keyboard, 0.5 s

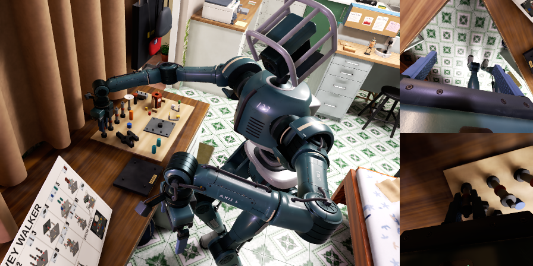R -323 867 1055, -1 100 0, 31 0 95, 18. L 25 639 414, 0 100 0, -37 0 93, 110. Base. Camera 930, 9 62 78, 99 -15 0

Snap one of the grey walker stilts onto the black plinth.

R> d46 r38 s57 x18
